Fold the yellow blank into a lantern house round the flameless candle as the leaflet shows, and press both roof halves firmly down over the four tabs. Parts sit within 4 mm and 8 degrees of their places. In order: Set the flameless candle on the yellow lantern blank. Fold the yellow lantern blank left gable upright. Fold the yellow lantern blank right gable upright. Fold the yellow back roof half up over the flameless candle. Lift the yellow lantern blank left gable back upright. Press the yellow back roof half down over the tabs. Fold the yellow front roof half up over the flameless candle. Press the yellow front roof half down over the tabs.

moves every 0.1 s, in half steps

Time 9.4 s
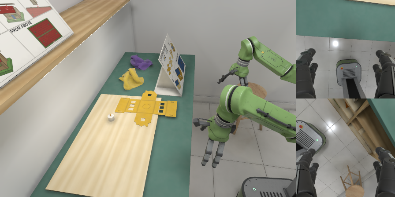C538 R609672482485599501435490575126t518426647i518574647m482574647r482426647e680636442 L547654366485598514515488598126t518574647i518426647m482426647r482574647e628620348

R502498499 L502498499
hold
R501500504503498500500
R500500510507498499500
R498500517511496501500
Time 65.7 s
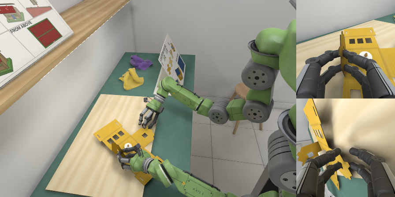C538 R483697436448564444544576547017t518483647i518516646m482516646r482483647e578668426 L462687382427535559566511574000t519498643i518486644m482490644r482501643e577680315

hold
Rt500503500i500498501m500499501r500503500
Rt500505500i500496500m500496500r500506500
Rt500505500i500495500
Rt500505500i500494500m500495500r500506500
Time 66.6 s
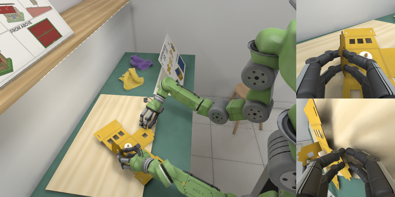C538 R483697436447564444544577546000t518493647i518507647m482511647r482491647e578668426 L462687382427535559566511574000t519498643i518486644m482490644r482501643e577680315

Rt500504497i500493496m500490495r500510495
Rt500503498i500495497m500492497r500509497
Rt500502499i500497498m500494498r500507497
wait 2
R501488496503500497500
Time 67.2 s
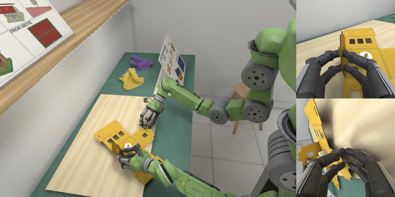C538 R483697436447564444544577546000t518493646i518506646m482511647r482491647e578668426 L462687382427535559566511574000t519498643i518486644m482490644r482501643e577680315

R500476492506502494500 L502498499500500500500
R499470490508500493500 L501498502495500497500
R496472489508500493500 L497500505491500492500
R487468485508500493500 L494500506488500487500
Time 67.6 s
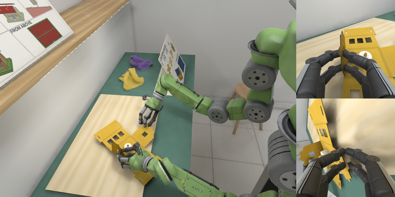C538 R483692434450569447547573550000t518493646i518506646m482510647r482493646e577665426 L462687383428538558566512574000t519498643i518486644m482489644r482501643e575680316

R480464483510500491500 L492498507487500485500
R472462477510498491500 L492500509487500485500e467494517
R466460471512498492500r500503499 L494498508490500488500r500476484e469496516
R463462463515494493500 L499498503494500494500e482500510
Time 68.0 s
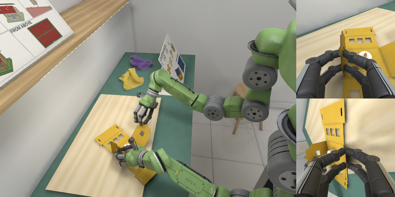C538 R476684430456576453552565556000t518493646i518506646m482509646r482495646e570660426 L460688385433552553568512573000t519498643i518486644m482489644r482501643e568678319

R463464457518488497500
R460470454518486498500
R457480451518486497500
R457490451520486496500
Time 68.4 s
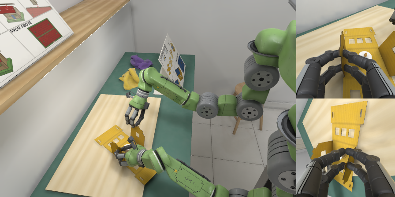C538 R467678420462584460548555569000t518493646i518506646m482509646r482493646e559654424 L460688385434553553568512573000t519498643i518486644m482489644r482501643e568678320

R460498452519486494500
R466504458518488492500
R475506468518492490500
R494502489506498498500
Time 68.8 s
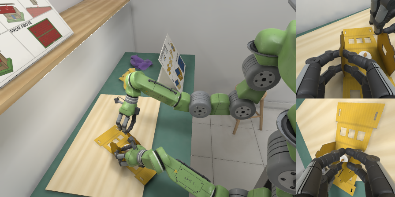C538 R460679413470590468544542579000t518493646i518506646m482510646r482490648e549648419 L460688384434553553568512573000t519498643i518486644m482489644r482501643e568678320

R513496508494502506500 L500498500504500499500
R529494526484508509500e535526518 L496498495513500489500
R537494539480512510500e543530522 L491498490521500481500
R534498533483510507500e535524518 L490498488521500479500
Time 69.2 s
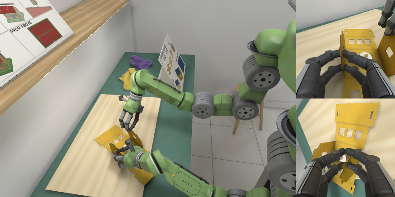C538 R463678415466587465546548575000t518493646i518506646m482509646r482491647e556653422 L459688384436553556568504573000t519498643i518487644m482489644r482501643e566678320

R525502526489506504500 L490500488517500482500
R521504521492506502500 L493502490516500484500
R521502521492506502500 L493500490515500487500
R521504521492506500500 L494500489515500487500
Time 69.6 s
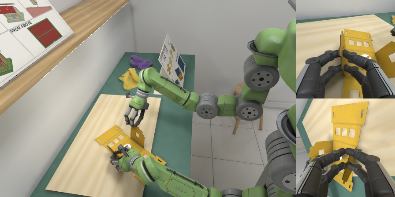C538 R469678422461583459548556567000t518493646i518506646m482509646r482493646e561656424 L457688381444553564567484572000t519498643i518486644m482489644r482501643e562677319

R521508521492506500500 L495500491515500487500
R521510519492506500500 L493502492514500485500
R521510519492506502500 L493502492514500485500
R517510515494506502500 L493502490515500487500
